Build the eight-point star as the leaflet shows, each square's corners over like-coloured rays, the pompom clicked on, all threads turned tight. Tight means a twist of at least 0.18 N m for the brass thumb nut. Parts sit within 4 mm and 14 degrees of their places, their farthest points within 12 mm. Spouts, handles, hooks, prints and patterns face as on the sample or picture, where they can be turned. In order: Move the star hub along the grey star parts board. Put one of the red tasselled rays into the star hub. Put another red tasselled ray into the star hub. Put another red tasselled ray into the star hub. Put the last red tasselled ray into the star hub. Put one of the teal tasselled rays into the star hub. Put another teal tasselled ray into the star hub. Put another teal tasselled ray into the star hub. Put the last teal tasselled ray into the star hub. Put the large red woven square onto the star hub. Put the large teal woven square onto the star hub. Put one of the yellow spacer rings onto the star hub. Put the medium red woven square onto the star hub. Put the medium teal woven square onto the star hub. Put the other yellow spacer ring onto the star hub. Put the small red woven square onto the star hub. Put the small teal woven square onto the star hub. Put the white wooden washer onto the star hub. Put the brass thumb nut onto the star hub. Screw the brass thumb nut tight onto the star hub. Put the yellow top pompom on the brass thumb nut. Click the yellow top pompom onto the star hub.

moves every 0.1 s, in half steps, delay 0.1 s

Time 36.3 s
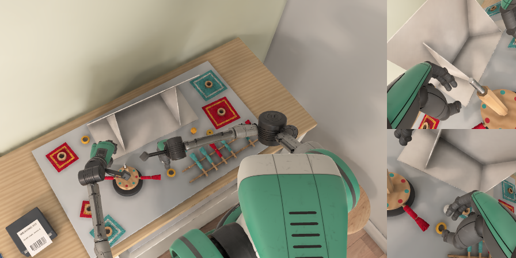C561 R504836396505597475465525590027t514526624i524568625m506568625r490540565l479538558e594785408 L455832401503598520487521403027t515474624i524432625m507432625r490461565l478460559e470799288

R608504557505438512500l500501501 L592484594499530502500r500499501
R608504557504438514500 L606490577499532502500
R610506558504438514500 L617496560497532501500
R612504558506438514500 L627502538497530501500
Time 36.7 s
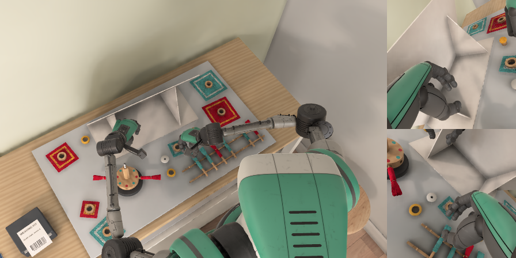C561 R526837408505598481428517567027t514526624i524568625m506568625r490540566l478539559e627780413 L474829420506598518467519408027t515474624i524432625m507432625r490460566l478461559e474798308

R612506558505438512500 L628508519497530501500
R605504554505440512500 L621512502498528499500
R595504551505444512500 L614514492498524499500
R591504550505448512500 L609516486498522499500
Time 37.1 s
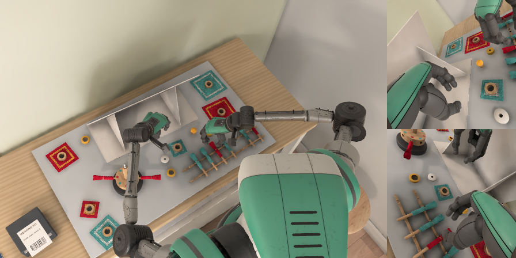C561 R548838419503599487405506531027t514526624i524568625m506568625r490540566l478539559e651767408 L500830425508599514448516416027t515474624i524432625m507432625r490460566l478461559e481800317

R591506550503448511500 L609514486498522499500
R596506549503446511500 L611514487498524499500
R601504553504442514500 L620516485498526499500
R605504554506438514500 L627518483497526501500
